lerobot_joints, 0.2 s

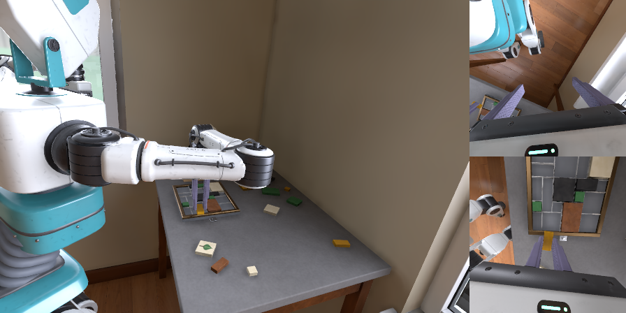R joints 87 51 -92 115 -94 88 17, 408 -211 65, 0 -1 -100, 74 -67 1, 23. L joints 126 65 -85 134 128 -105 75, 260 240 272, 0 0 -100, 0 100 0, 128. Torso joints 346. Base. Camera -201 -698 548, 80 48 -35, 54 -84 9
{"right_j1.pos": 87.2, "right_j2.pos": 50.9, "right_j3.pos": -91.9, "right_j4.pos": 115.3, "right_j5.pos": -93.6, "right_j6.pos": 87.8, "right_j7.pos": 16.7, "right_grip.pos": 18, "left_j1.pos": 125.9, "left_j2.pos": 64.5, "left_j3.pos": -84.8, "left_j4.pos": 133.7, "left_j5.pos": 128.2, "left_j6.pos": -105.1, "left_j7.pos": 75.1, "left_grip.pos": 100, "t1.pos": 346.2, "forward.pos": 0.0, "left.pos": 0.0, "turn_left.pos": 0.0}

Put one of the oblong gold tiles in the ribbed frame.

{"right_j1.pos": 86.3, "right_j2.pos": 44.1, "right_j3.pos": -91.6, "right_j4.pos": 114.3, "right_j5.pos": -94.5, "right_j6.pos": 87.3, "right_j7.pos": 17.6, "right_grip.pos": 11, "left_j1.pos": 125.9, "left_j2.pos": 64.5, "left_j3.pos": -84.8, "left_j4.pos": 133.7, "left_j5.pos": 128.3, "left_j6.pos": -105.1, "left_j7.pos": 75.2, "left_grip.pos": 100, "t1.pos": 346.2, "forward.pos": 0.2, "left.pos": -0.1, "turn_left.pos": 0.0}
